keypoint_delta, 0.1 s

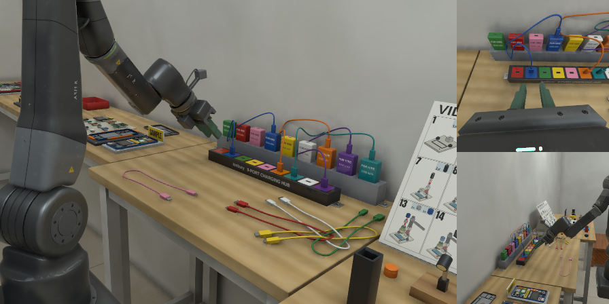R -34 275 1066, 54 71 46, 72 -9 -69, 27. Base. Camera 385, 1 29 96, 100 -4 0

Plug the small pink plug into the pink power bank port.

R483496488504513480508495491 B500500500
